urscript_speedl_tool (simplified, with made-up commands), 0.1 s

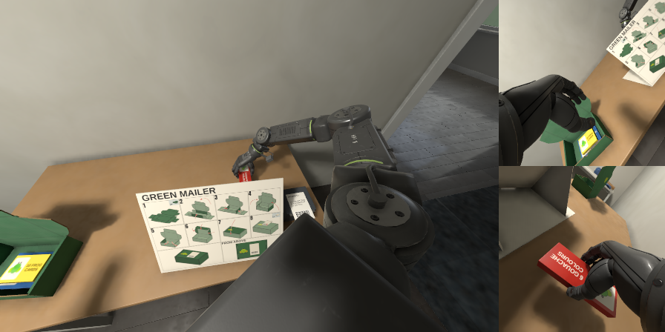R -21 588 461, 1 99 -12, -98 -1 -18, 48, tips 13 9 105, 18 69 105, 4 70 105, -10 68 102, -23 68 92. L -534 320 -64, 4 97 26, -14 26 -96, 36, tips 13 -15 104, 18 -63 105, 4 -63 105, -11 -64 102, -23 -66 92. Base. Head -41 49. Camera 664, 0 75 66, 100 0 0

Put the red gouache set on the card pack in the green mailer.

right: speedl(in_tool([0.075, 0.044, -0.201, -0.26, -0.14, 0.10]), a=5)
right: rq_move(151)
right: set_thumb([0.000, 0.000, 0.000])
right: set_index([0.000, 0.000, 0.000])
right: set_middle([0.000, 0.000, 0.000])
right: set_ring([0.000, 0.000, 0.000])
right: set_little([0.000, 0.000, 0.000])
left: speedl(in_tool([0.004, 0.001, -0.003, 0.00, 0.00, 0.00]), a=5)
left: rq_move(142)
left: set_thumb([0.000, 0.000, 0.000])
left: set_index([0.000, 0.000, 0.000])
left: set_middle([0.000, 0.000, 0.000])
left: set_ring([0.000, 0.000, 0.000])
left: set_little([0.000, 0.000, 0.000])
set_base([0.000, 0.000, 0.00])
set_head([0.00, 0.00])
